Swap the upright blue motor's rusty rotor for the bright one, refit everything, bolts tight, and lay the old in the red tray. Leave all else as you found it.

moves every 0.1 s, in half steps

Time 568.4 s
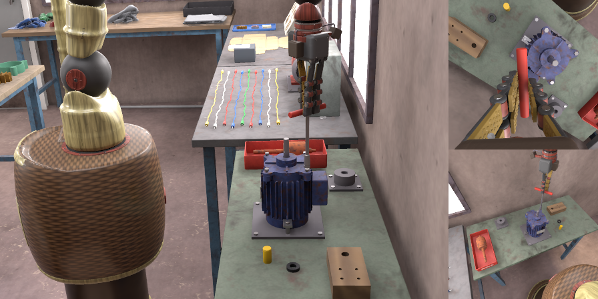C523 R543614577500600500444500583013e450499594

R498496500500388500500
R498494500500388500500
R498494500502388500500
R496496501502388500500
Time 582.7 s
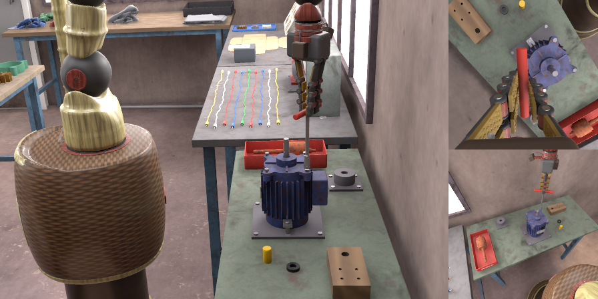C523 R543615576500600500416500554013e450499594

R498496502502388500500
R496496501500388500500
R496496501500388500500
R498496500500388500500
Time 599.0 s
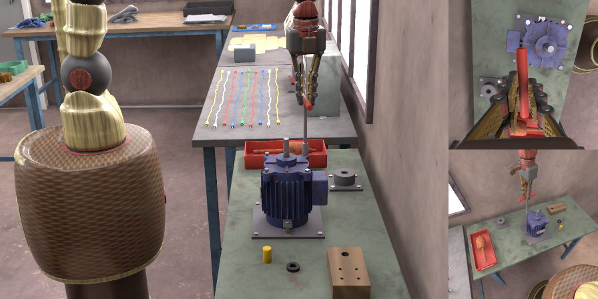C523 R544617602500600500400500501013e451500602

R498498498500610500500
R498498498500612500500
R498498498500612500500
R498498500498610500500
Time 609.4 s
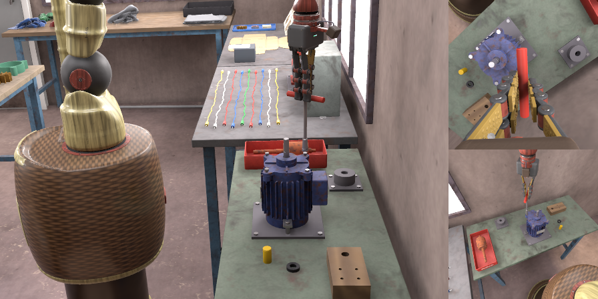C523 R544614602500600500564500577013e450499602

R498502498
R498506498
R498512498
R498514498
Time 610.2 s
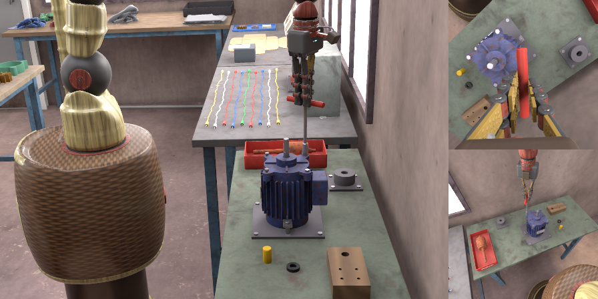C523 R544617602500600500564500577013e451500602

R498498500500590500500
R498498500500610500500
R498498500500612500500
R498498500500612500500
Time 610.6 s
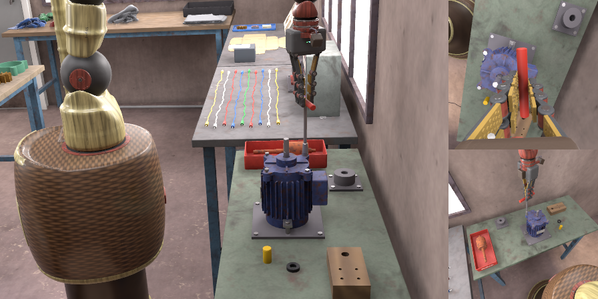C523 R544617602500600500599500515013e451500602

R498498498500612500500
R498498498500612500500
R498498498500612500500
R498498498500612500500
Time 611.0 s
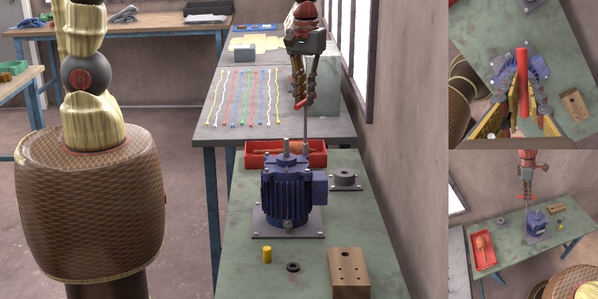C523 R544617602500600500584500446013e451500602

R498498498500614500500
R498498498500614500500
R498498500500612500500
R498498500500612500500
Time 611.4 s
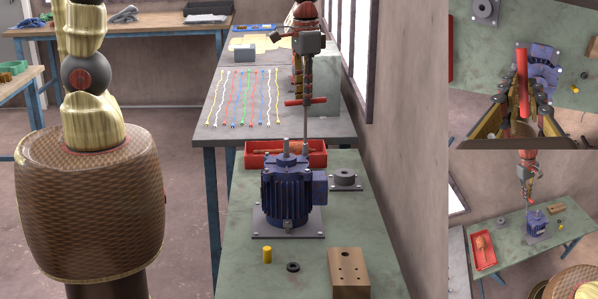C523 R544617602500600500518500402013e451500602

R498498498500612500500
R498498498500612500500
R498498498498612500500
R498498498498612500500
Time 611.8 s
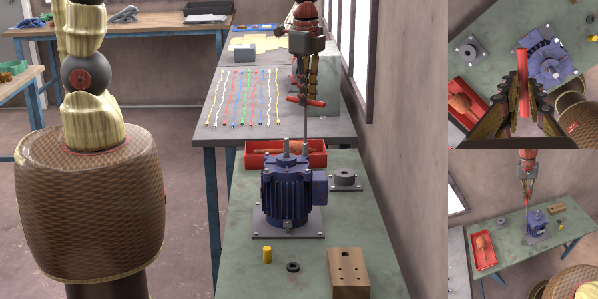C523 R544617602500600501440500420013e451500602

R498498498498612500500
R498498498500612500500
R498498498500612500500
R498498498498612500500
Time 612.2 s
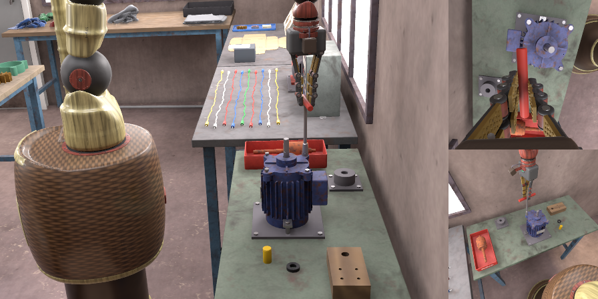C523 R544617602500600501401500489013e451500602

R498498500498614500500
R498498498498614500500
R498498498500612500500
R498498498500612500500
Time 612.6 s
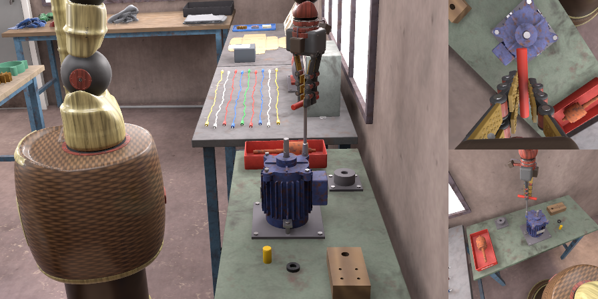C523 R544617602500600500425500566013e451500602

R498496498500604500500
R498484500500566500500
R498474500500518500500
R498474500500460500500
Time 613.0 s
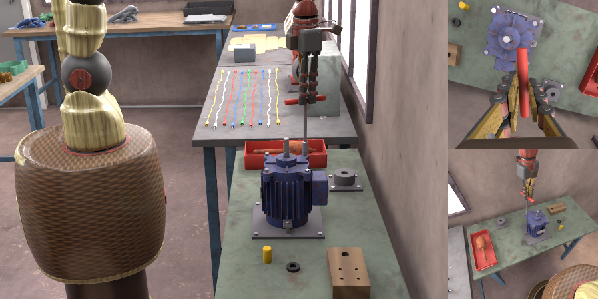C523 R545615602500600500473500596014e450499602

R496486499500414500500
R496496499500392500500
R498498500500388500500
R498498500500388500500
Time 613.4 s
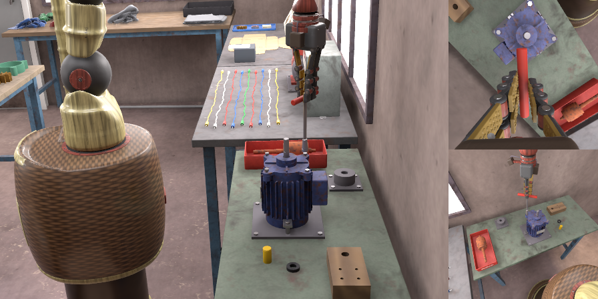C523 R544614602500600500417500556013e450499602

R498496498500388500500
R498496498502388500500
R498496498502388500500
R498496500500388500500
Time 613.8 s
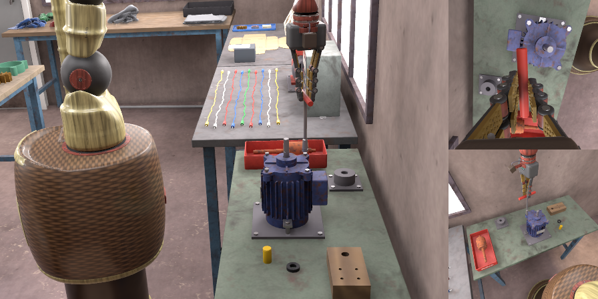C523 R544614602500600500401500488013e450499602

R498496500500388500500
R498496500500388500500
R498496498500388500500
R498496498500388498500
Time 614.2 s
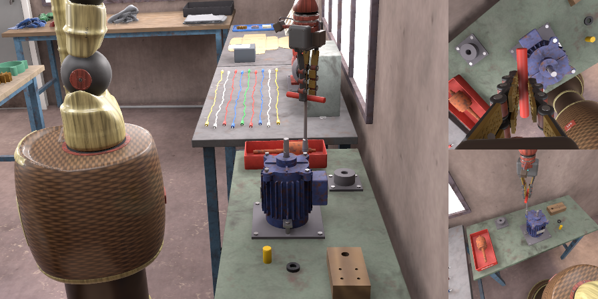C523 R544614602500600500441500419013e450499602

R498496498502386500500
R496496501500386500500
R498496500500388500500
R498496500500388500500
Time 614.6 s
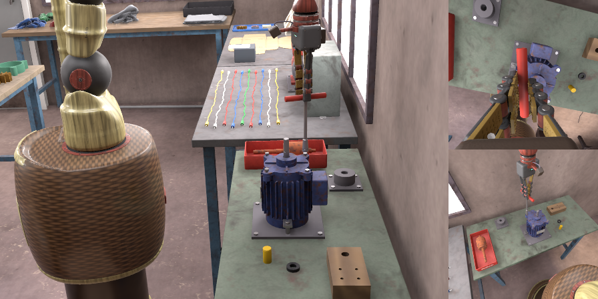C523 R544614602500600500530500404013e450499602

R498496498500388500500
R498496498500388500500
R498496498502388500500
R498496500502388500500
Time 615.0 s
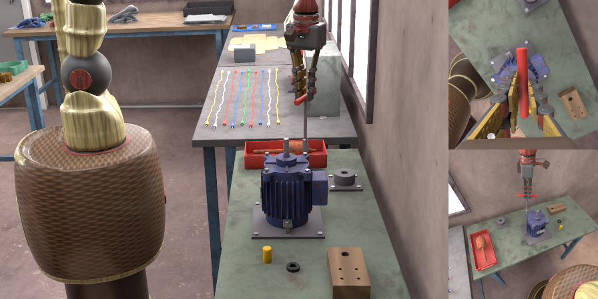C523 R544614602500600500590500456013e450499602

R498498500500388498500
R498496500500388498500
R498496498500388500500
R498496498500388500500
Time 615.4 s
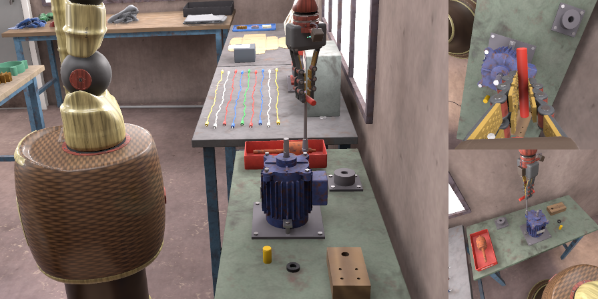C523 R544614602500600500593500536013e450499602

R498496498500394500500
R498496500502432500500
hold
R496496499500496500500
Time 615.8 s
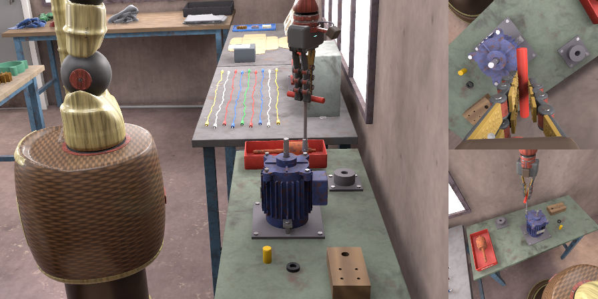C523 R545614602500600500564500577013e450499602

hold
hold
R498502500
R500506498
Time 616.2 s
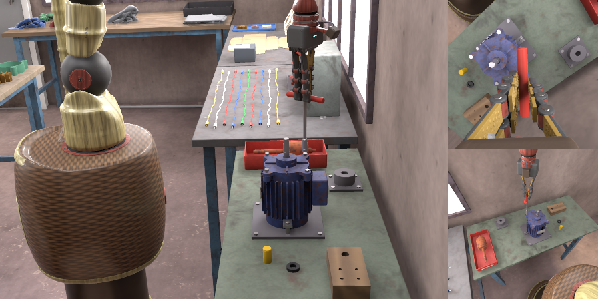C523 R544614602500600500564500577013e450499602

R500512498
R498514498
R496510499
hold
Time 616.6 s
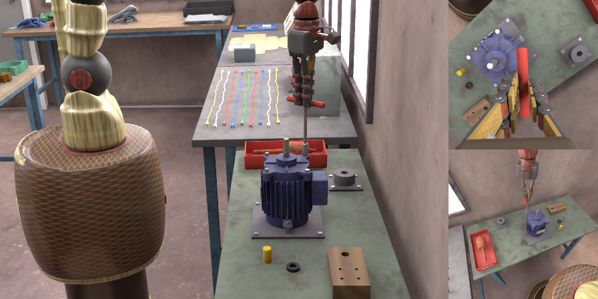C523 R545617602500600500564500577013e451500602

hold
R498498500500544500500
R498498500500590500500
R498498500500610500500
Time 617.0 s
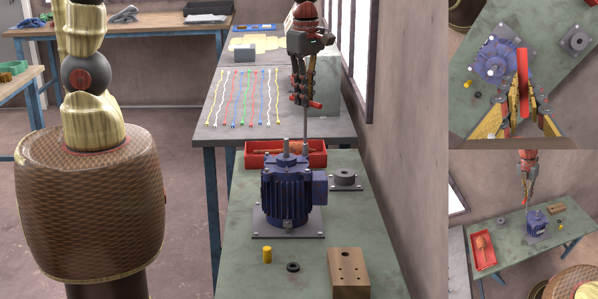C523 R544617602500600500585500553013e451500602

R498498500500612500500
R498498500500614500500
R498498500500614500500
R498498500500612500500
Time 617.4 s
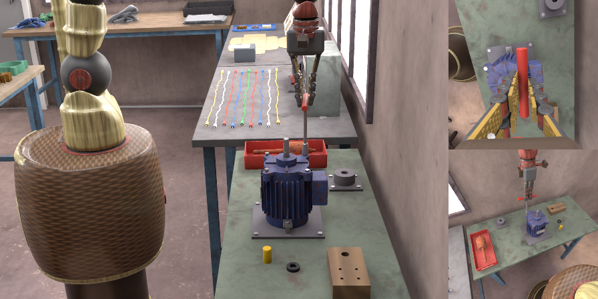C523 R544617602500600500597500474013e451500602

R498498498500612500500
R498498498500612500500
R498498498500612500500
R498498500500612498500
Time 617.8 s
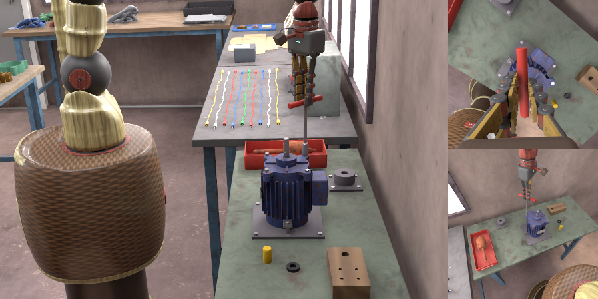C523 R544617602500600500556500417013e451500602

R498498498500614498500
R498498498500612500500
R500498498500612500500
R498498498500612500500
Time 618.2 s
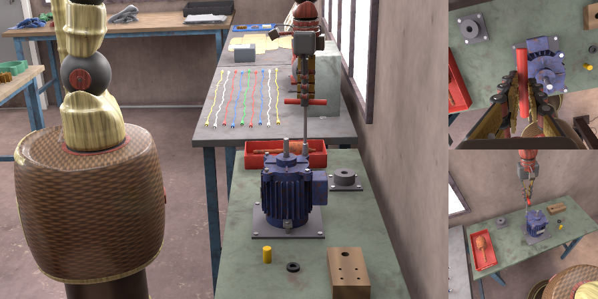C523 R544617602500600500478500403013e451500602

R498498498500612500500
R498498498498612498500
R498498498498614500500
R498498498500614500500
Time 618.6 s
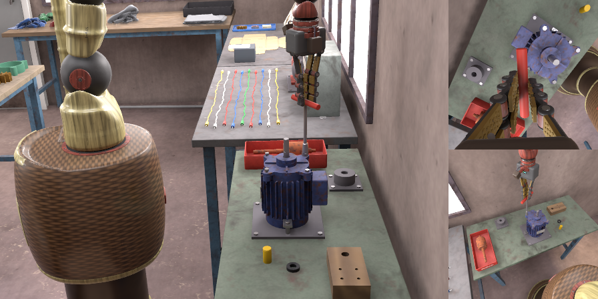C523 R544617602500600500413500450013e451500602

R498498498500612500500
R498498498498612500500
R498498498498612500500
R498498498498612500500
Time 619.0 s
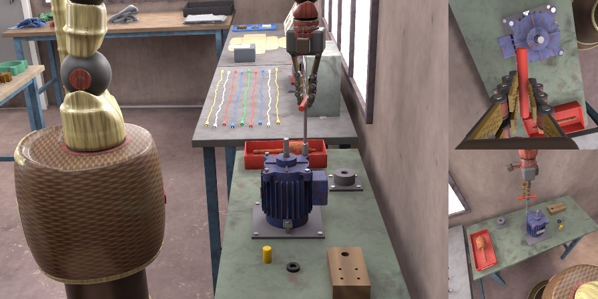C523 R544617602500600500408500539013e451500602

R498498498498612500500
R498498498500612500500
R498496498500606500500
R498486498500568500500
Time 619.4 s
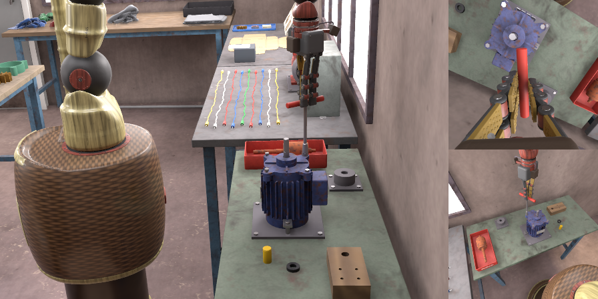C523 R544617602500600501465500594013e451500602

R498474500498518500500
R498476500498458500500
R496488501500412500500
R496496501500392500500
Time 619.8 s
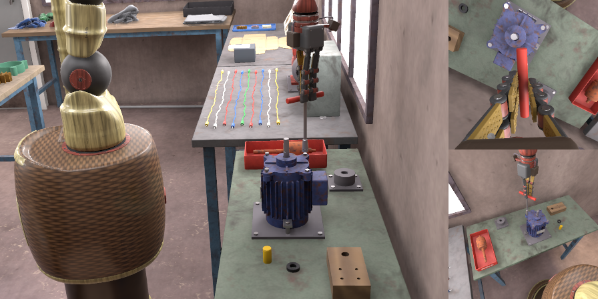C523 R544614602500600500455500589013e450499602

R498496498500388500500
R498496498502388500500
R498496498502388500500
R498496500500388500500
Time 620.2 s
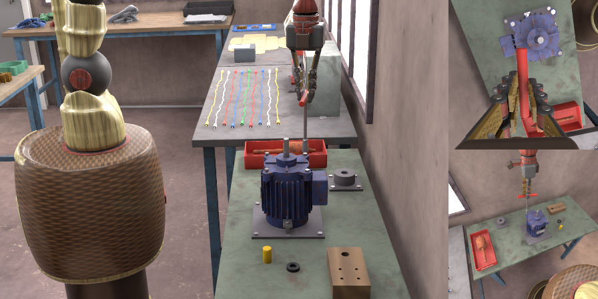C523 R544614602500600500404500528013e450499602

R498496500500388500500
R498496500500388500500
R498496498500388500500
R498496498500388500500
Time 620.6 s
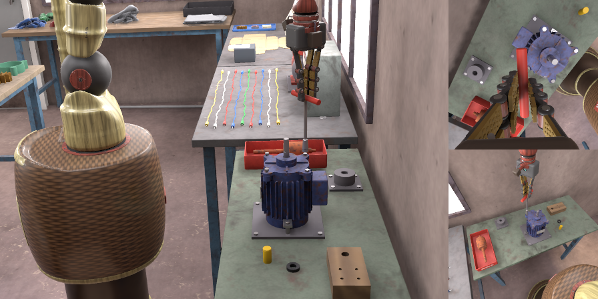C523 R544614602500600500414500449013e450499602

R498496498500388500500
R498498500500388500500
R498498500500388500500
R498496500500388500500
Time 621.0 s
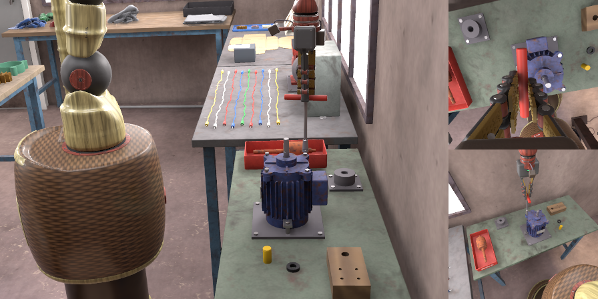C523 R544615602500600500489500401013e450499602

R498496498502388500500
R496496499502388500500
R498496498500388500500
R498496498500386498500
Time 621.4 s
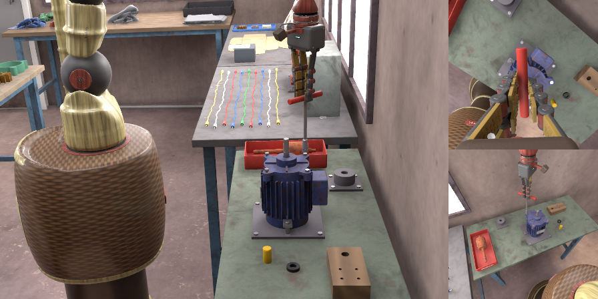C523 R544614602500600500565500424013e450499602

R498496500500386500500
R496496501500388500500
R498496500500388500500
R498496498500388498500
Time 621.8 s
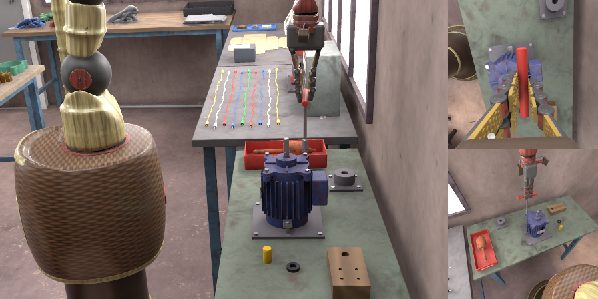C523 R544614602500600500600500496013e450499602

R498496498500388498500
R498496498500388500500
R498496500500396500500
R498496500500434500500
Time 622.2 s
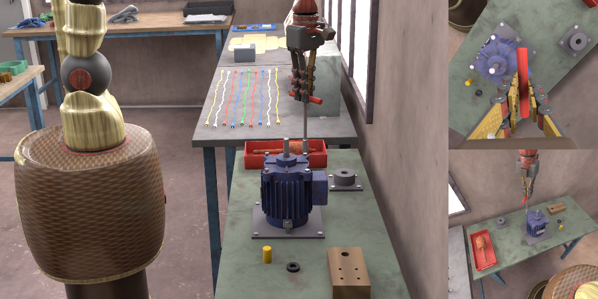C523 R544614602500600500572500569013e450499602

R498496500500474500500
hold
hold
R498500498
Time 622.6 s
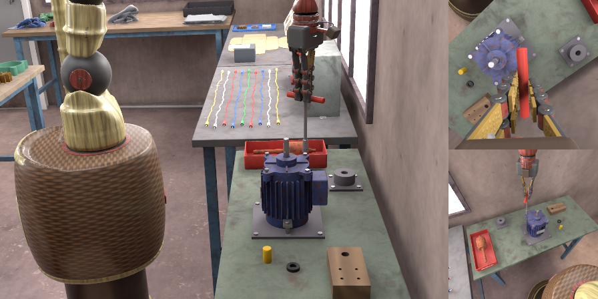C523 R544614602500600500564500577013e450499602

R496506499
R496512499
R498514500
hold
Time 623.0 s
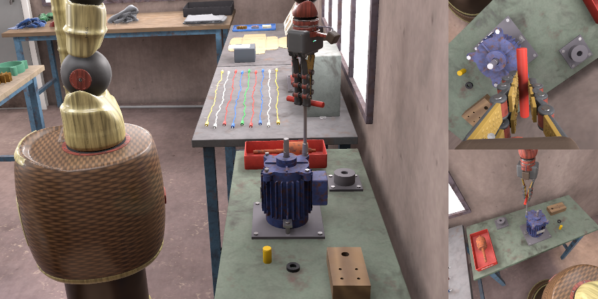C523 R544617602500600500564500577013e451500602

R498500498
hold
R498498498
R498498500500506500500
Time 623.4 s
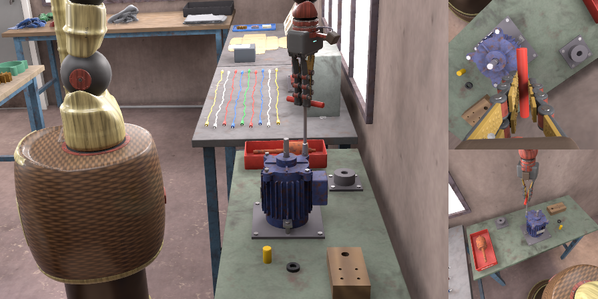C523 R544617602500600500564500577013e451500602

R498498500500542500500
R498498500500582500500
R498498498500602500500
R498498498500606500500
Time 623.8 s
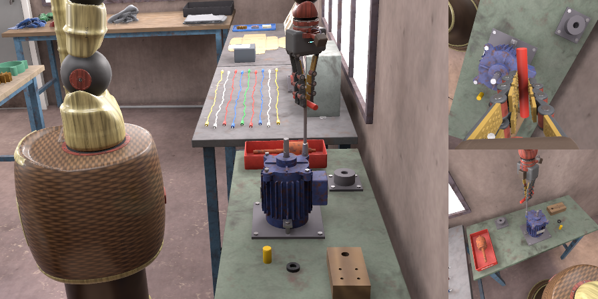C523 R544617602500600500596500528013e451500602

R498498498500606500500
R498498498500606500500
R498498498500606500500
R498498500500606500500
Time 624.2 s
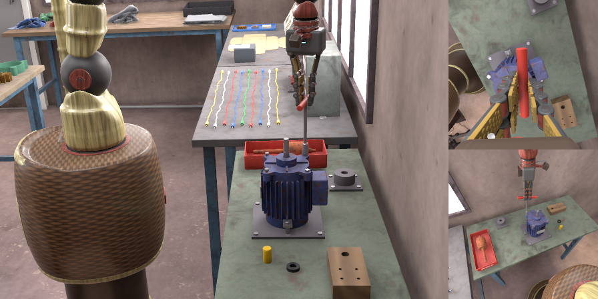C523 R544617602500600500592500462013e451500602

R498498500500606500500
R498498498500606500500
R498498498500606500500
R498498498500606500500
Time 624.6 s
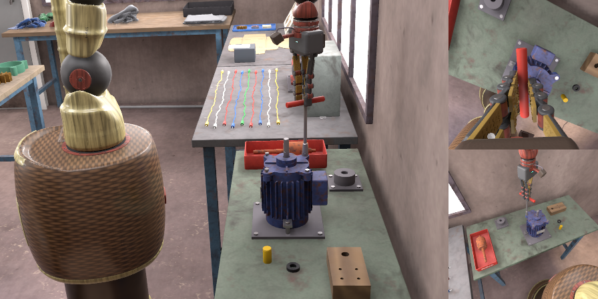C523 R544617602500600500530500405013e451500602

R498498498500606500500
R498498498500606500500
R498498498498606500500
R498498500498606500500
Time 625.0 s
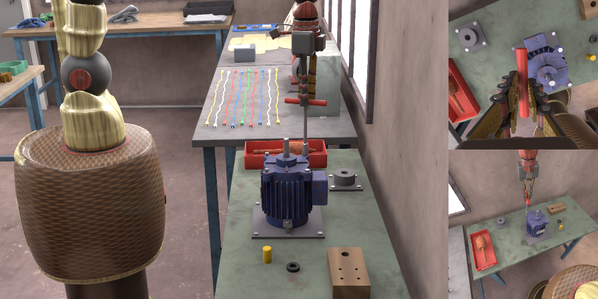C523 R544617602500600500464500407013e451500602

R498498500498606500500
R498498498500606500500
R498498498500606500500
R498498498500606500500
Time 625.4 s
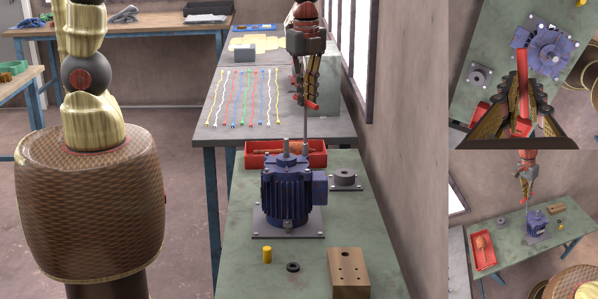C523 R544617602500600500405500468013e451500602

R498498498498606500500
R498496498498600500500
R498486498498564500500
R498476498500516500500
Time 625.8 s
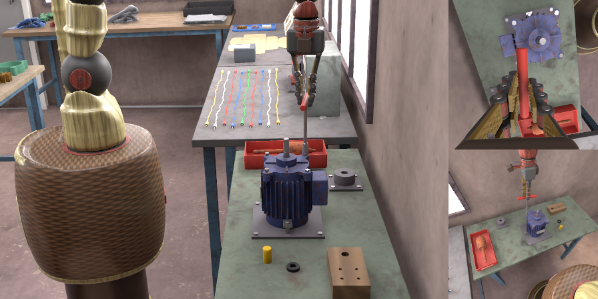C523 R544617602500600500403500524014e451500602

R498476498500462498500
R496486501500422498500
R496496501500404500500
R498498500500400500500
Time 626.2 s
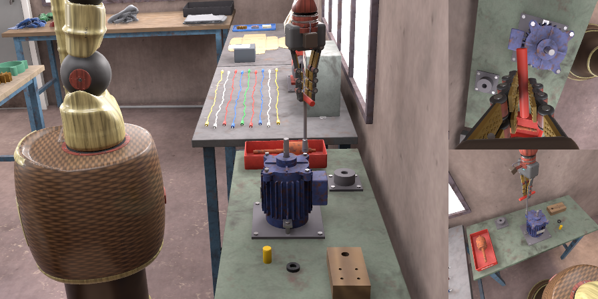C523 R544614602500600500405500469013e450499602

R500498498500400500500
R498496498500400500500
R498496498500402500500
R498496500500400500500
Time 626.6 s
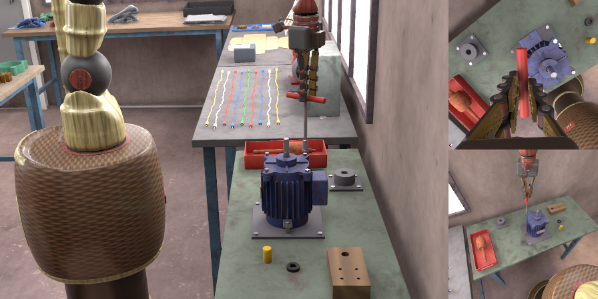C523 R544615602500600500449500414013e450499602

R498496500500400500500
R498496500500400500500
R498496498500400500500
R498496498500406500500
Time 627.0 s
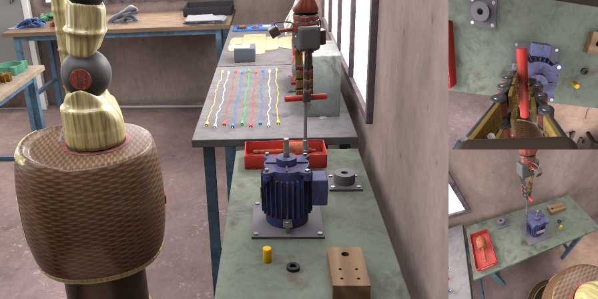C523 R544615602500600500511500401013e450499602

R498496498500440500500
hold
hold
hold
R498500500
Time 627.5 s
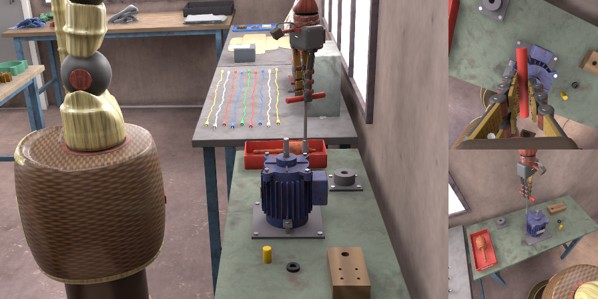C523 R544615602500600500537500407013e450499602

R498506500
R498512500
R498512500
R498506500
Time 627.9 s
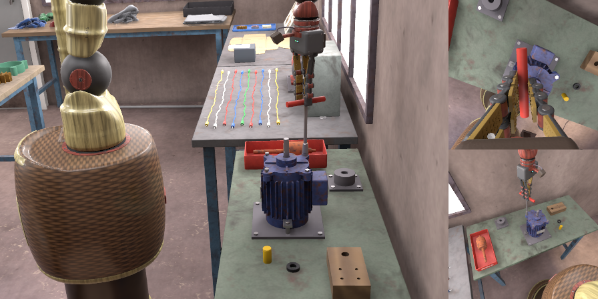C523 R545617602500600500537500407013e451500602

hold
hold
R496498499502538500500
R496498499500578500500
R496498499500598500500
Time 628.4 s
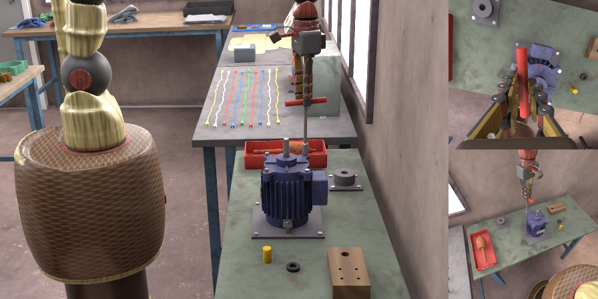C523 R544617602500600500510500401013e451500602

R498498500500598500500
R498498500500600500500
R498498500500600500500
R498498498500600500500
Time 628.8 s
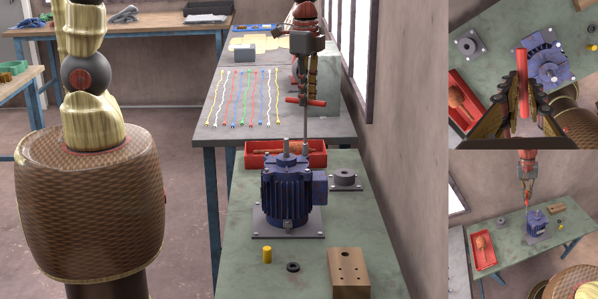C523 R544617602500600500443500418013e451500602

R498498498500602500500
R498498498500602500500
R498498498500596500500
R498498498502564500500
